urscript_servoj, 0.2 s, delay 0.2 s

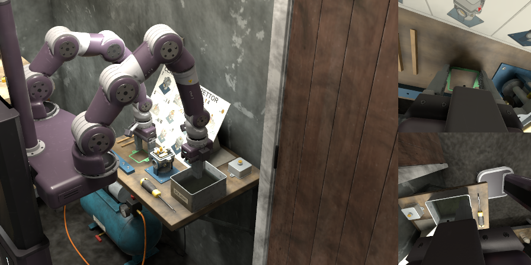R joints 14 33 8 124 0 14 76, 375 -266 180, 0 0 -100, -100 0 0, 0. L joints -9 44 50 71 1 16 13, 433 130 25, 0 0 -100, 9 -100 0, 68. Torso joints 855. Base. Camera -500 -1341 1255, 53 64 -55, 77 -63 0
servoj([0.2413, 0.5822, 0.1409, 2.1621, -0.0020, 0.2499, 1.3347]) # right
rq_move(255) # right
servoj([-0.1550, 0.7607, 0.8672, 1.2342, 0.0107, 0.2725, 0.2351]) # left
rq_move(72) # left
set_torso([0.855])
set_base([0.000, 0.000, 0.0000])

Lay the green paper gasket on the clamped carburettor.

servoj([0.2416, 0.5814, 0.1418, 2.1639, -0.0018, 0.2475, 1.3342]) # right
servoj([-0.1589, 0.4774, 0.8398, 1.4219, 0.0115, 0.3926, 0.2387]) # left
rq_move(74) # left
set_base([0.000, 0.000, 0.0002])
